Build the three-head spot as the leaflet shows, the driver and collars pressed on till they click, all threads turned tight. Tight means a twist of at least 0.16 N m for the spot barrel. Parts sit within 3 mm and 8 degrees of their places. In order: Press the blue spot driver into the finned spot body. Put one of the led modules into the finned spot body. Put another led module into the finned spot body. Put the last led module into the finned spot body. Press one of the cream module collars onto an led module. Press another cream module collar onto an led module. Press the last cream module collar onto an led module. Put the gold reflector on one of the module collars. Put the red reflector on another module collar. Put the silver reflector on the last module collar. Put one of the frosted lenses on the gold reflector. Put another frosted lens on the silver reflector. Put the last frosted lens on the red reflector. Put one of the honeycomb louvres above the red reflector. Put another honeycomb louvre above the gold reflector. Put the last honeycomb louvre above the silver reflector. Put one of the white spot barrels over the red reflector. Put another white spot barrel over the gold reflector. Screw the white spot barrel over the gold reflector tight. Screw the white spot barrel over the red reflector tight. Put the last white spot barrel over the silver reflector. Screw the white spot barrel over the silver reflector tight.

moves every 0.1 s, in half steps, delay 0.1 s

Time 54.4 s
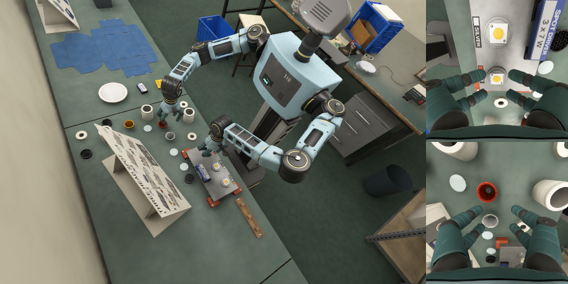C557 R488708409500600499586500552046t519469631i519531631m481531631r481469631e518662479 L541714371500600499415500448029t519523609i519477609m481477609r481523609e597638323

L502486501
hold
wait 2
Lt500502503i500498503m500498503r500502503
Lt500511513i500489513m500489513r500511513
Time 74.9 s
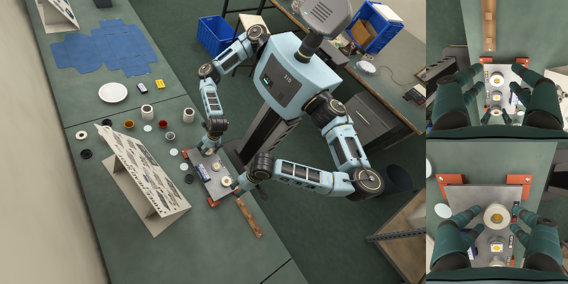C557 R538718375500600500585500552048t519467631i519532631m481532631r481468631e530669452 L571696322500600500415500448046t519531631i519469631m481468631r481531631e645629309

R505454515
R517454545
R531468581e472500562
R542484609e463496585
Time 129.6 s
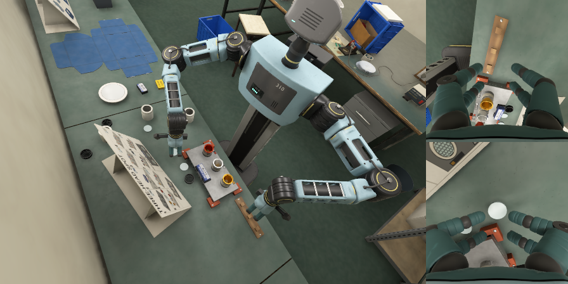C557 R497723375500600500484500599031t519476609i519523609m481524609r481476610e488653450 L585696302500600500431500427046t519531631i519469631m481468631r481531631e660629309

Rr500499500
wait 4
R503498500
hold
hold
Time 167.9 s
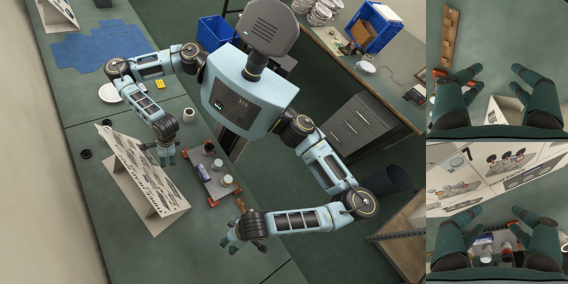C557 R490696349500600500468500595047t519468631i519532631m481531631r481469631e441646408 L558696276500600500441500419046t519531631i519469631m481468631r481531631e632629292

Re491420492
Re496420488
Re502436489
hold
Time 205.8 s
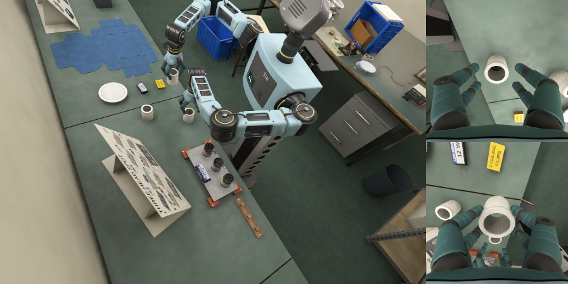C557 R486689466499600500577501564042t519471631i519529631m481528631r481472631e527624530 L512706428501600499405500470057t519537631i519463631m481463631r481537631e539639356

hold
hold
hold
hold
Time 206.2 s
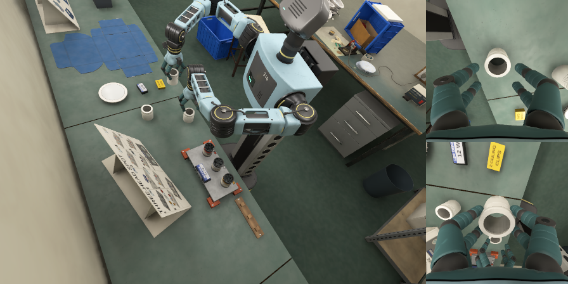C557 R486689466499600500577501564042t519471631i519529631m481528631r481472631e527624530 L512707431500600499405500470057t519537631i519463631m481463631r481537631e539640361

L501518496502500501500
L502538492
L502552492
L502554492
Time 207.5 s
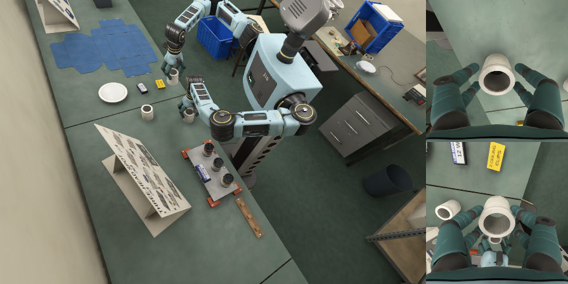C557 R486689466499600500577501564042t519471631i519529631m481528631r481472631e527624530 L512720430499600501405500470057t519537631i519463631m481463631r481537631e540646361

Lt500495500i500508499m500508499r500492499
Lt500495500i500505500m500505500r500495500
Lm500505500r500495500
Lt500495500i500500501m500504500r500495500
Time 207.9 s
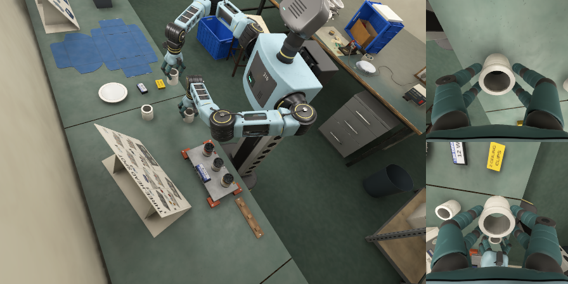C557 R486689466499600500577501564042t519471631i519529631m481528631r481472631e527624530 L512720430499600501405500470047t519532631i519469631m481469631r481531631e540646361

Lt500498500i500504500r500496499
Lt500494499i500511498m500510498r500490498
Lt500491498i500518496m500517496r500484496
Lt500490498i500518496m500518496r500484496
L502494499i500517496m500516496
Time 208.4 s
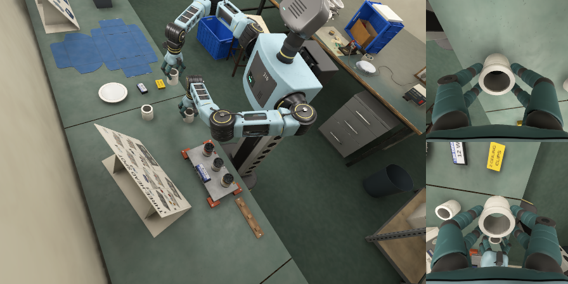C557 R486689466499600500577501564042t519471631i519529631m481528631r481472631e527624530 L512720430499600501405500470043t519529631i519470631m481471631r481529631e540646361

L504476493500494500500
L510452482500486500500
L520438454500464500500
L532434424500442500500
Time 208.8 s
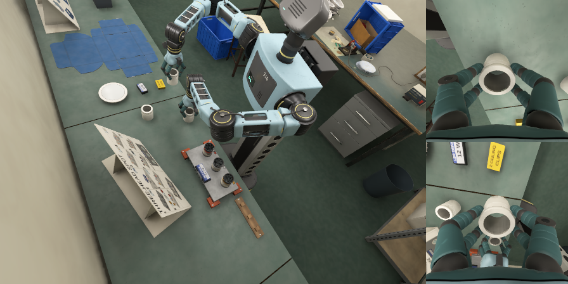C557 R486689466499600500577501564042t519471631i519529631m481528631r481472631e527624530 L512717430499600501406500467042t519529631i519471631m481472631r481528631e540645360

L541436402500426500500
L546438391501420498500
L547440389501422498500
L546440391499422498500
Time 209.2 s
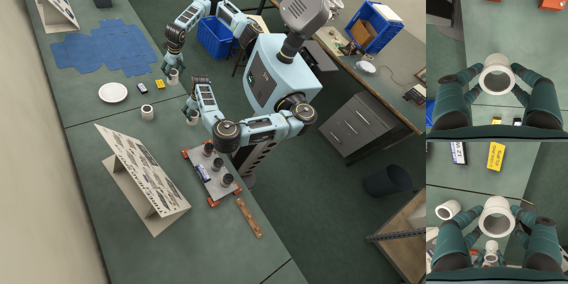C557 R486689466499600500577501564042t519471631i519529631m481528631r481472631e527624530 L517706416499600501424499436042t519529631i519471631m481472631r481528631e542640344

L546440391499424498500
L545442393499424498500
L544448396499428498500
L542456404499434498500
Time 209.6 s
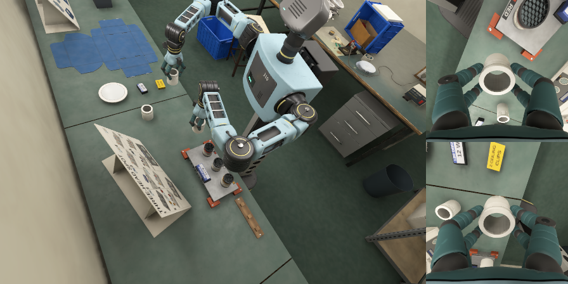C557 R486689466499600499577501564042t519471631i519529631m481528631r481472631e527624530 L524698400499600501454500411042t519529631i519471631m481472631r481528631e551636326

L535468421499446498500
L526476441498460499500
L517486465498476499500
hold
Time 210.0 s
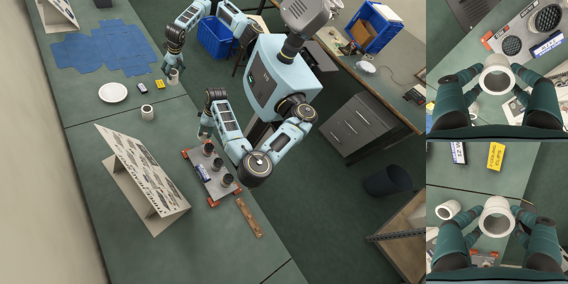C557 R486688466499600500577501564042t519471631i519529631m481528631r481472631e527624530 L530691384499600500491500400042t519529631i519471631m481472631r481528631e561633314

L504498495
hold
hold
hold
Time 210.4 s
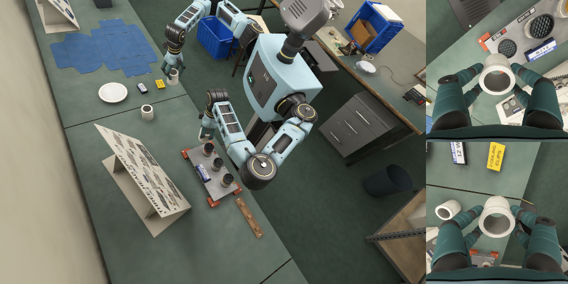C557 R486689466499600500577501564042t519471631i519529631m481528631r481472631e527624530 L531690382499600499496499400042t519529631i519471631m481472631r481528631e563633313

B500504504
B498516517
B495531534
B492545549
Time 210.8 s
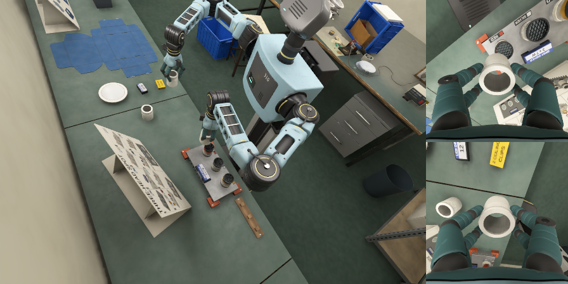C557 R485689463499600499576501565042t519471631i519529631m481528631r481472631e526624527 L532690380500600499497499400042t519529631i519471631m481472631r481528631e565633310

B490553558
B490555559
B491548552
B494535538
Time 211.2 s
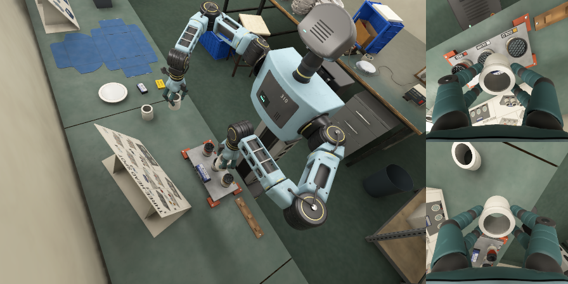C557 R492688424499600500565501576042t519471631i519529631m481528631r481472631e522624495 L551690349499600500512500401042t519529631i519471631m481472631r481528631e594633287

B497518520
hold
hold
hold
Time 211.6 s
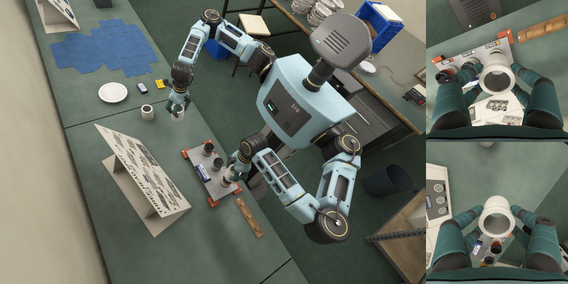C557 R497688408499600500559501581042t519471631i519529631m481528631r481472631e522624481 L561690338500600499519500402042t519529631i519471631m481472631r481528631e607633278

hold
hold
hold
hold
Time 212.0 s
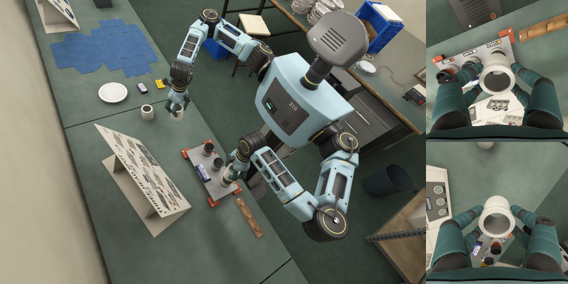C557 R497688408499600500559501581042t519471631i519529631m481528631r481472631e521624481 L561690338500600499519499402042t519529631i519471631m481472631r481528631e608633278

hold
hold
hold
hold
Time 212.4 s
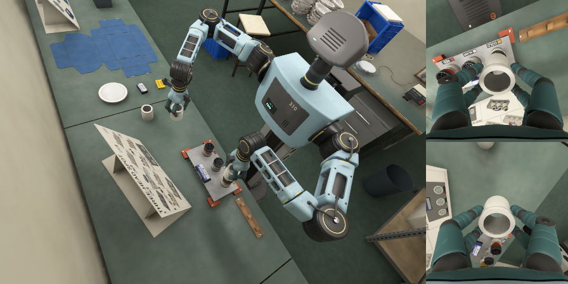C557 R496689409499600499559501581042t519471631i519529631m481528631r481472631e521624481 L560690338500600499519499402042t519529631i519471631m481472631r481528631e608633278

R514498492500474500500
R524500484500448500500
R536500475502416501500
R542502469502396501500
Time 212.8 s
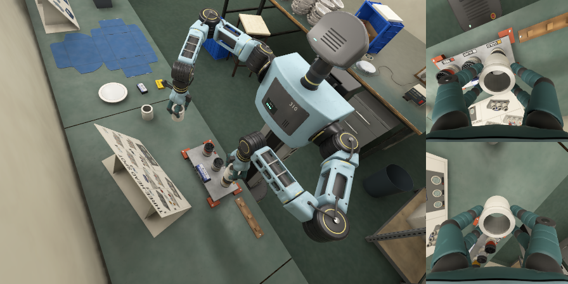C557 R498689408499600499550501587042t519471631i519529631m481528631r481472631e521624480 L560690338500600499519499402042t519529631i519471631m481472631r481528631e608633278

R547502465502384501500
R549502464500380500500e485494475
R549502464500378500500e485490475 Li501517495m501515496r501485496
R549502464500378500500e484492472
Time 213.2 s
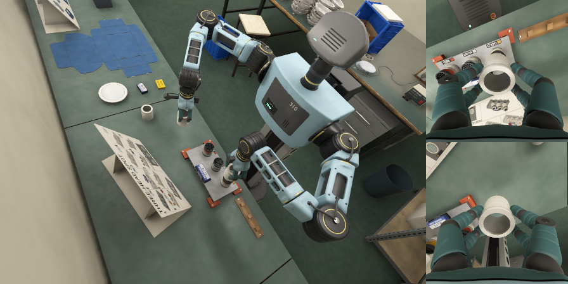C557 R505689401499600500480500598042t519471631i519529631m481528631r481472631e519624477 L560690338500600499519499402042t519529631i519471631m481472631r481528631e608633278

R549502464500378500500e483496469
R549502464500378500500e484494465
R549502464500378500500
R549502464500378500500
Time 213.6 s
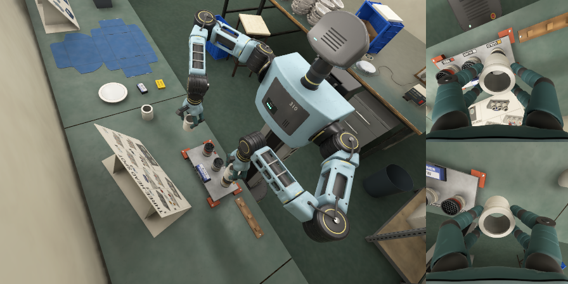C557 R513690395499600500421500562042t519471631i519529631m481528631r481472631e516622472 L560690338500600499519499402042t519529631i519471631m481472631r481528631e608633278

R549500464500378500500
R549502464500380500500
R548502466501380498500e484496456
R549502464500378500500e485494454 Lt499490498i501517496m501515497r501485497
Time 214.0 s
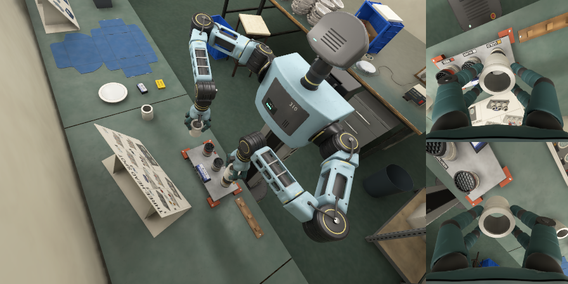C557 R520690390499600500400499504042t519471631i519529631m481528631r481472631e513622465 L560690338500600499519499402042t519529631i519471631m481472631r481528631e608633278

R549502464500378500500e486494452 Li501517496m501515497r501485497
R549502464500378500500e489492449 Li501517496m501515497r501485497
R548502466500380500500 Li501517495m501515496r501485496
R548502466501380498500 Li501517496m501515496r501485496
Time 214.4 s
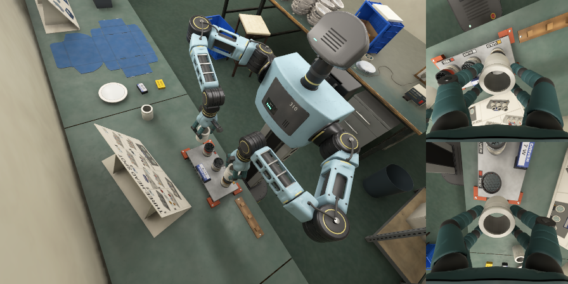C557 R529691383500600500427500432042t519471631i519529631m481528631r481472631e511621457 L560690338500600499519499402042t519529631i519471631m481472631r481528631e608633278

R546504467500384500500 Li501517496m501515496r501485496
R542506469500394500500 Li501517495m501515496r501485496
R533508476500414500500 Li501517495m501515496r501485496
R526508483498436499500 Li501517495m501515496r501485496
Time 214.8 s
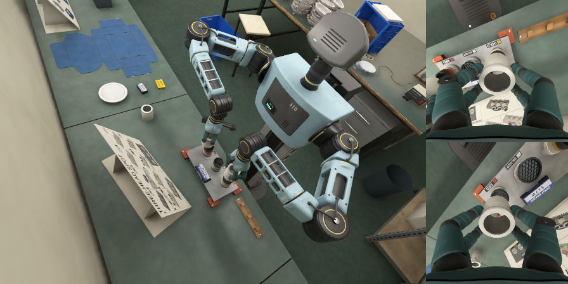C557 R536692377500600500484500401042t519471631i519529631m481528631r481472631e510621448 L560690338500600499519499402042t519529631i519471631m481472631r481528631e608633278

R517504491498462499500 Li501517496m501515496r501485496
R509502496
hold
hold
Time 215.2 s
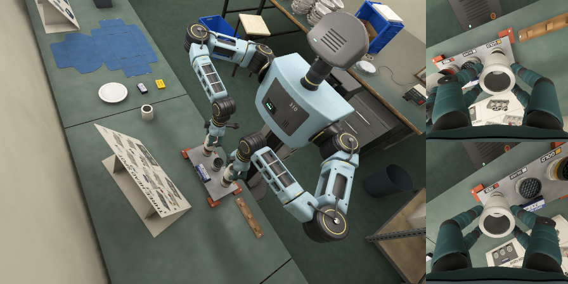C557 R539693375500600500506500400042t519471631i519529631m481528631r481472631e509622444 L561690338500600499519499402042t519529631i519471631m481472631r481528631e608633278

hold
R501518503 L504518500
R501538503502500501500 L504540500
R501554503e497520489 L504554500
R502558501e499520483 L504556500
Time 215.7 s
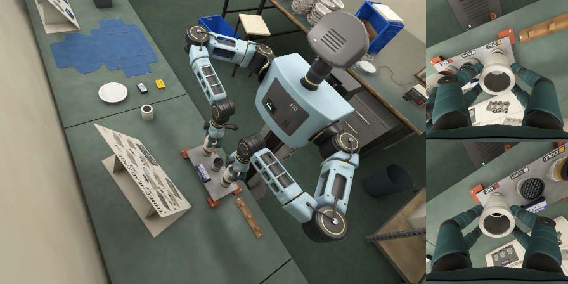C557 R539697376500600500506500400042t519471631i519529631m481528631r481472631e509623444 L561694338500600499519499402042t519529631i519471631m481472631r481528631e608634278

R502558501 L503554499502500501500
R503556502 L503552502
R503550502 L502552501
R502540501 L503550502500500500500
